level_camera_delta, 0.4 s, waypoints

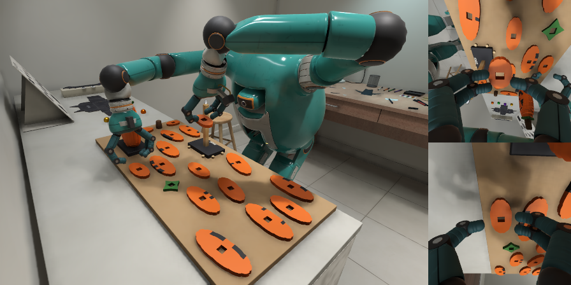R -231 356 602, 15 98 -16, 73 1 69, 46, tips 0 -32 130, 12 31 131, -12 31 131. L -28 229 621, -17 92 36, -80 8 -60, 29, tips 0 25 130, 12 -24 131, -12 -19 130. Base. Camera 1206, 1 44 90, 100 -1 0

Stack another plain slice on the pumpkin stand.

R500500500500500500499t500500500i500500500m500500500 L460464617501500500484t500497499i500505498m500500500 B500500500
